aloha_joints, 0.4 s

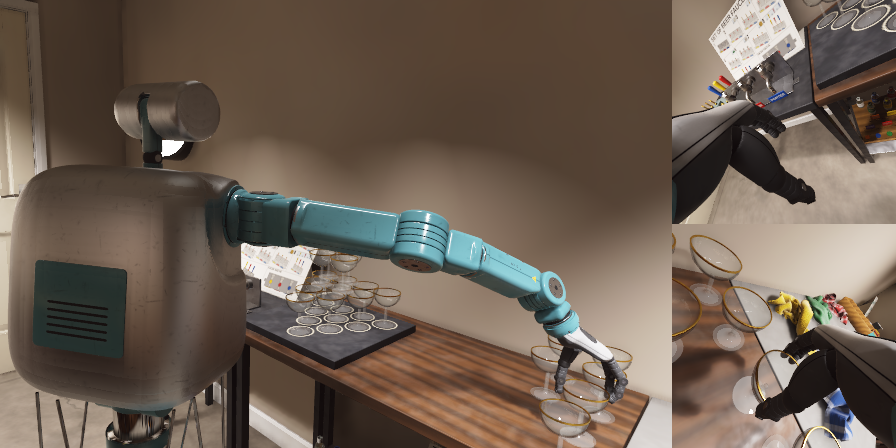R joints 96 100 -122 48 81 -39 54, 173 -878 103, 0 0 -100, 0 -100 0, 74, tips 16 3 126, 21 92 126, 4 93 125. L joints 39 35 -68 142 8 -107 74, 347 115 91, 0 0 -100, -100 0 0, 88, tips 15 5 124, 21 -98 125, 4 -98 125. Torso joints 314. Base. Camera -773 -573 555, 96 22 -16, 23 -97 4
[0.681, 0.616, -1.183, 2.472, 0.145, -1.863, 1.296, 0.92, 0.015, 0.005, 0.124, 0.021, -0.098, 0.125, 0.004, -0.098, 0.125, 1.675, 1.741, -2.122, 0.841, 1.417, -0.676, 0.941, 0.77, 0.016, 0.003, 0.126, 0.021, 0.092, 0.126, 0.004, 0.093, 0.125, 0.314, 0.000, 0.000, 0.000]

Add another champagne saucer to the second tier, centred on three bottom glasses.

[0.680, 0.617, -1.182, 2.473, 0.146, -1.862, 1.296, 0.92, 0.015, 0.005, 0.124, 0.021, -0.098, 0.125, 0.004, -0.098, 0.125, 1.651, 1.798, -1.972, 0.981, 1.256, -0.778, 1.015, 0.62, 0.016, 0.025, 0.125, 0.020, 0.076, 0.126, 0.004, 0.083, 0.125, 0.314, 0.000, 0.000, 0.000]
